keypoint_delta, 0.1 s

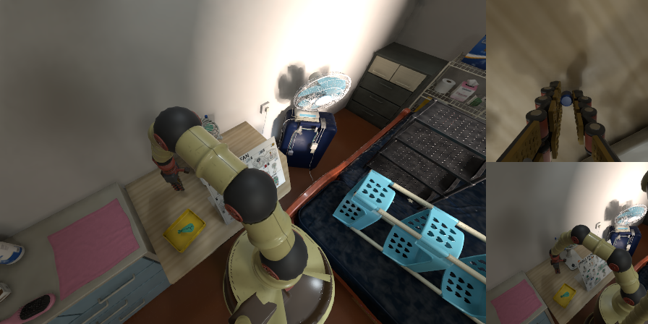R -345 923 489, 0 100 0, -5 0 100, 14. Base. Camera 965, 0 82 58, 100 -1 0

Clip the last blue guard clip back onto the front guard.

R501443499499499514499500486 B500500500
